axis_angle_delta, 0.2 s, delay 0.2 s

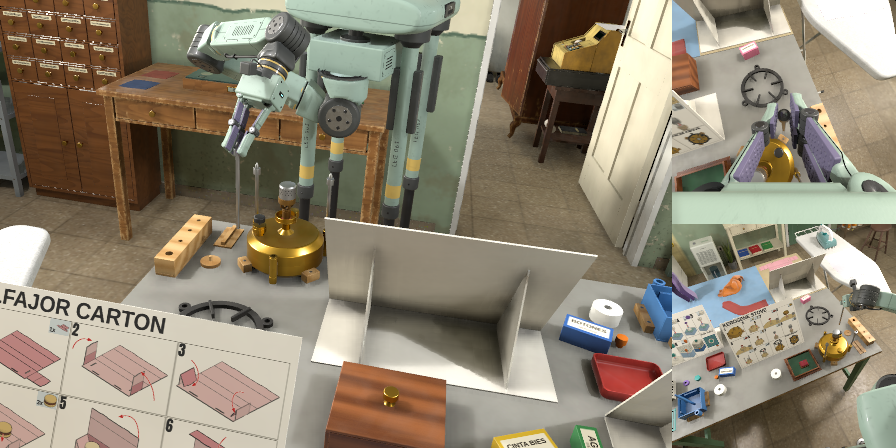R 700 -26 1090, 66 -7 -74, -10 -99 0, 15. Base. Camera 1593 509 1485, -83 -30 -47, -38 92 7

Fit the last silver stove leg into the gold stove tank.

position: -0.3 7.6 0.0; rotation: 0.02 -0.02 1.00 6.3; gripper: 0.7
base: 0.0 0.0 0.0
